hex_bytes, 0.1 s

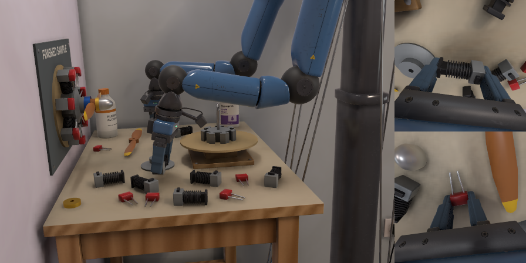R -159 383 1536, 0 100 0, -98 0 21, 30. L -111 354 1059, -20 98 3, -16 0 -99, 75. Base. Camera 396, -1 25 97, 100 4 0

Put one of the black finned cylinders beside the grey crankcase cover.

800800800800800800FFF8077F780E8008008004E4800800800
